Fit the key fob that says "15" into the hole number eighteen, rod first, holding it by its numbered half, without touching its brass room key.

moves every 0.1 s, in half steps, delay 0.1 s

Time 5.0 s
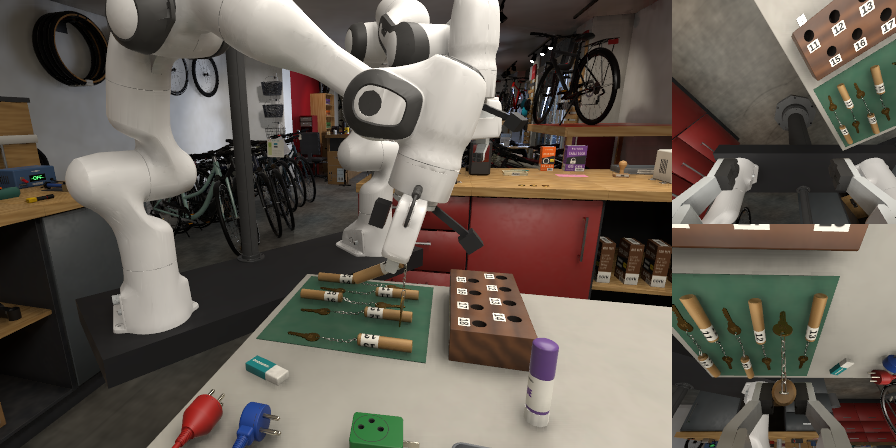C516 R519555387475597507473500404017e431462430 L561525442500600500424500436080e533449557

R539452484490504464500
R535468481490504464500
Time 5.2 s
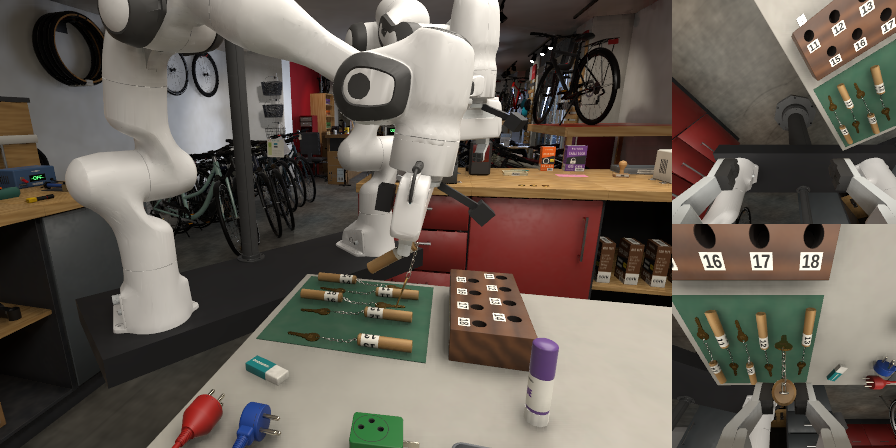C516 R524548385492600502471500404017e425458433 L561525442500600500424500436080e533449557

R534480479488504465500
R534486479488504465500
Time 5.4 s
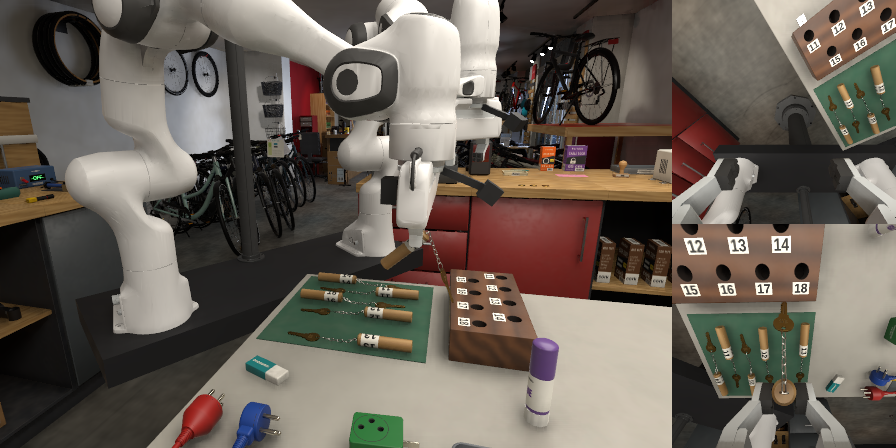C516 R527546383502600499470500405017e424457434 L561525442500600500424500436080e533449557

R536492478488504465500
R538496477488504465500
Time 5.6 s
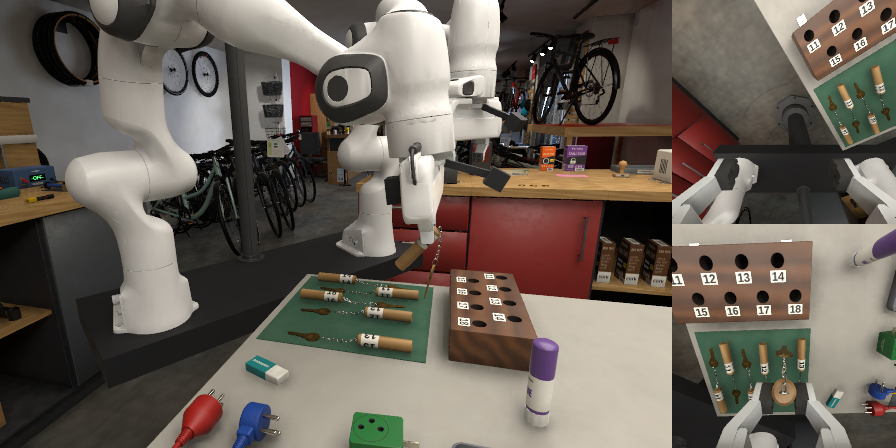C516 R531544381515599495469500405017e423456435 L561525442500600500424500436080e533449557

R538502477487506463500
R538506477487506463500
